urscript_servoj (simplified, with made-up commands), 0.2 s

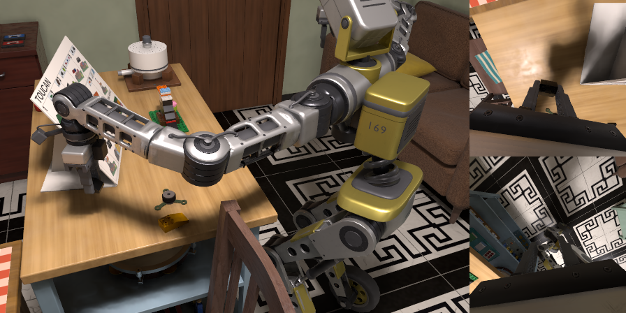R joints 122 77 -81 127 -58 116 -72, 270 -300 1026, 0 0 -100, -76 -65 0, 42. L joints 88 82 -73 68 -96 104 20, 380 603 914, 0 0 -100, 56 -83 0, 31. Torso joints 299. Base. Camera -323 980 1509, 50 -65 -57, -78 -62 2
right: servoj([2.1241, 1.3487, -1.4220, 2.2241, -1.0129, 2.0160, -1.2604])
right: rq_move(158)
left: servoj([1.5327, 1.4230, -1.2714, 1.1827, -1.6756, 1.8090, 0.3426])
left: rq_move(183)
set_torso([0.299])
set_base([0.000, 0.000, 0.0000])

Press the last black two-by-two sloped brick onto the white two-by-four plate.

right: servoj([2.1200, 1.3471, -1.4183, 2.2226, -1.0131, 2.0169, -1.2598])
left: servoj([1.6018, 1.3659, -1.2783, 1.2835, -1.6572, 1.8806, 0.3705])
left: rq_move(211)
set_base([0.000, 0.000, -0.0001])
